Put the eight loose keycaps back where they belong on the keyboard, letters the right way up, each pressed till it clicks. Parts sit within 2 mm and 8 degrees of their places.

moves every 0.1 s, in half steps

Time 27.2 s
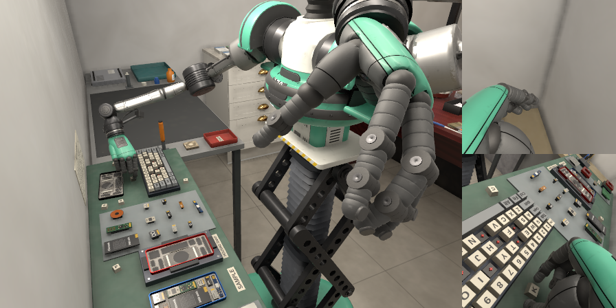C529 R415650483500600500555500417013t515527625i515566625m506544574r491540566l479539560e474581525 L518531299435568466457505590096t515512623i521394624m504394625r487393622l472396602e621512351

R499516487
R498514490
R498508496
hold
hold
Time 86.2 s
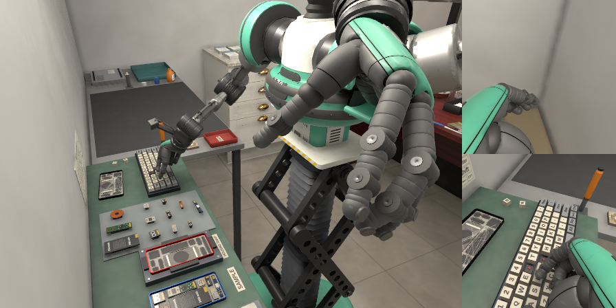C529 R441643474462589474466512593023t515520624i515572625m506544574r490540566l478539559e501595540 L518531299435568466457505590096t515512623i521394624m504394625r487393622l472396602e621512351

R501512502
R502516504
R503520505
R503526505e499498503
R502530504
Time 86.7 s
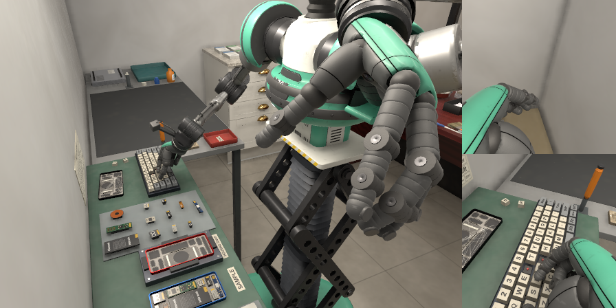C529 R441644476460588475466511593019t515521624i517567624m506544574r490540566l478539559e501595541 L518531299435568466457505590096t515512623i521394624m504394625r487393622l472396602e621512351

R503534501i498505502
Ri497508502
R505532497i496510503
Ri496512503
Ri495513503
R505528496i495515503
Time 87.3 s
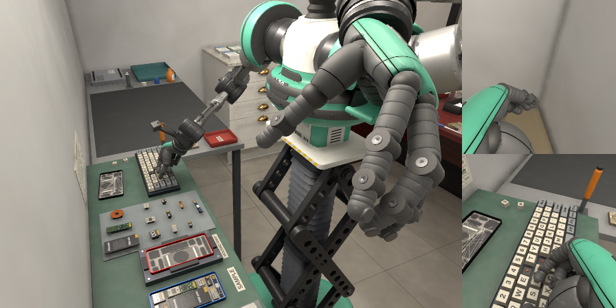C529 R441645476459588476466510594018t515522624i517566624m506544574r490540566l478539559e501594542 L518531299435568466457505590096t515512623i521394624m504394625r487393622l472396602e621512351

R503504492498500492500i495516503
R498480490498502492500t500503500i497508502
R484472503500508496500i499500500
R466472518502510499500t500507499i502488498m500500498r500500498l501500499
R446482531504512498500t500507499i502488498m500500497r500500497l501500497
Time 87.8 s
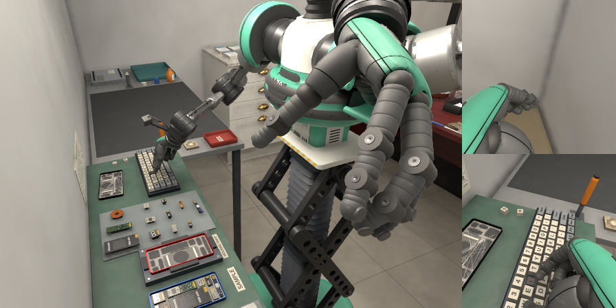C529 R436639478461590479472510595014t515526624i515568625m506544573r491540565l479539559e499595540 L517531299435568466457505590096t515512623i521394624m504394625r487393622l472396602e621512351

R426488545506512499500t500499501i500498500m500500501r500500501l500500501e472484497
R413494551506512499500t500502500i500498500m500500501r500500501l500500501e471480498
R406496554504512500500t500498501i499502501m500500502r499500502l500500502
R406500554504512500500i500501500
R410504554504512500500r500500501
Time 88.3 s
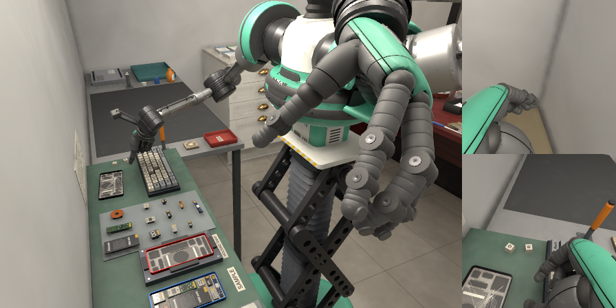C529 R412638492460591488483506598014t515526624i515567625m507543574r490540566l479539559e492591538 L517531299435568466457505590096t515512623i521394624m504394625r487393622l472396602e621512351

R410510554505512502500
R414518553505514502500
R428526544505514502500
R444528532505510502500
R468522517505508502500
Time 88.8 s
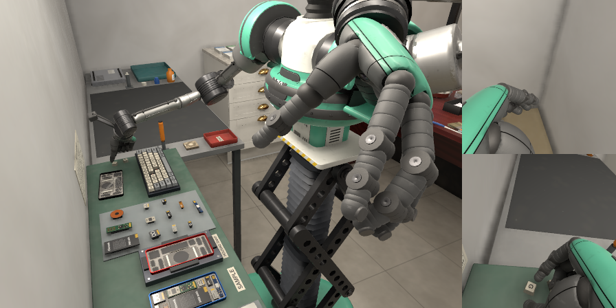C529 R393644505458591497494501600014t515526625i515567625m507544574r490540566l479539559e485591529 L517531299435568466457505590096t515512623i521394624m504394625r487393622l472396602e621512351

R489514505
Re495498498
hold
R500500500
hold
R499502503
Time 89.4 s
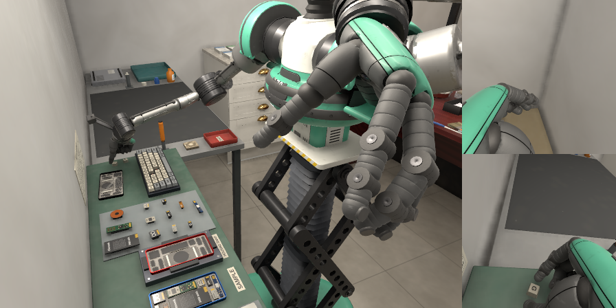C529 R392645505458591498495500600014t515526625i515567625m507544574r490540566l479539559e483590527 L518531299435568466457505590096t515512623i521394624m504394625r487393622l472396602e621512351

R499510507
R499520512501498502500t500501500i500499500
R500524513501496502500
R499522512t500502500i500498500
R500518509t500505499i500497499r500500499
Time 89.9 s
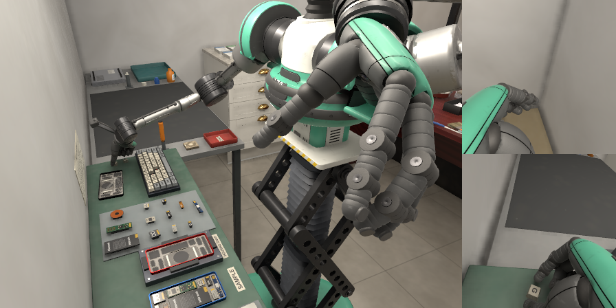C529 R392650508457590497493500600013t515527625i515566625m507544574r490540566l479539559e484591528 L518531299435568466457505590096t515512623i521394624m504394625r487393622l472396602e621512351

R501512506t500501500i500499500r499500500
R501506502
hold
Rt500502500i500499500
Rt500504500i500496500r501500500
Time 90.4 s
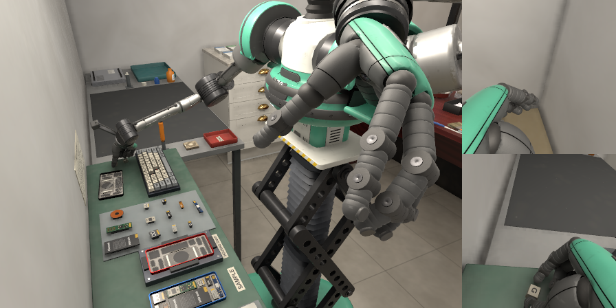C529 R392652508457590497493500600009t515530624i516565625m507544574r490540566l479539560e485592528 L518531299435568466457505590096t515512623i521394624m504394625r487393622l472396602e621512351

R498502501t500504500
Rt500505500i500496500
Rt499505500i500496500
Rt499505500i500496500
Rt499502499i500499499
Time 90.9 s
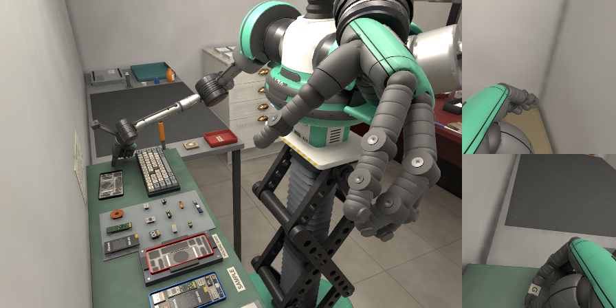C529 R392652508457590497493500600003t516534625i515561626m507544574r491540566l479539560e485592528 L518531299435568466457505590096t515512623i521394624m504394625r487393622l472396602e621512351

Rt500506498i501495498m500500499r500500498l500500499
Rt500508497i501493498m500500497r500500497l501500497
hold
Rm500500497r500500497l501500497
Rm500500497r500500497
Rm500500497l500500498
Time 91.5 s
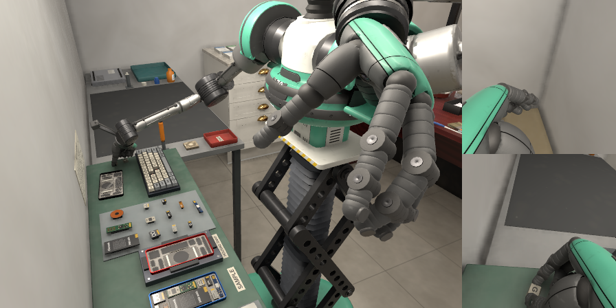C529 R392652508457590497493500600002t516534624i516560625m507544570r491540562l479539556e485592528 L518531299435568466457505590096t515512623i521394624m504394625r487393622l472396602e621512351

R500498500m500500497r499500497l500500498
R500482500500496500500
R500462500500490500500t500506498i501495498m500500497r500501498l500501498
R503450501500480500500t500504499i500497499l500501499
R507450501500470500500m499500500r500502500l500501500
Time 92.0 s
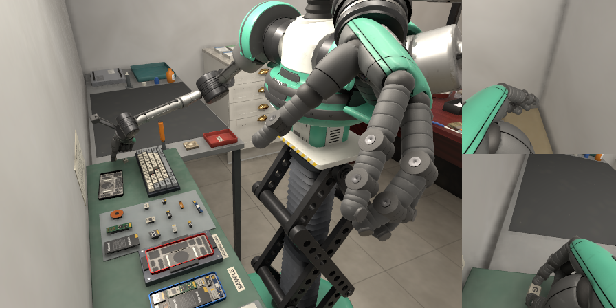C529 R392645508457590494486500599003t515535624i516560625m507544566r490541559l479540553e486589533 L517531299435568466457505590096t515512623i521394624m504394625r487393622l472396602e621512351

R511458499500464500500m500500501r499501501l500500501e517466561
R514470496499462498500t501504499i501496499m500500502
R515484495499462498500
R515494495498462501500
R515496495498462501500
